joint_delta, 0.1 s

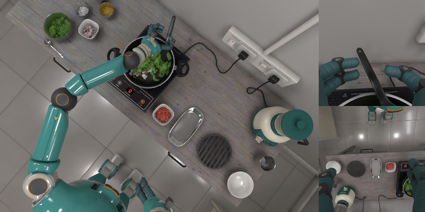R joints 167 61 -89 84 141 -115 -23, 354 -117 499, 0 0 -100, 0 100 0, 126, tips 0 -75 146, 12 74 147, -12 74 147. L joints 108 53 -88 54 -126 23 -37, 869 257 208, 92 -8 -39, -9 -100 -1, 39, tips 0 29 129, 12 -27 130, -12 -27 130. Torso joints 414. Camera 528 27 1213, 6 5 -100, 63 -78 0

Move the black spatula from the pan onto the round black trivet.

R500500500500501500500500 L484464504432485460498501t500501500i500499500m500499500
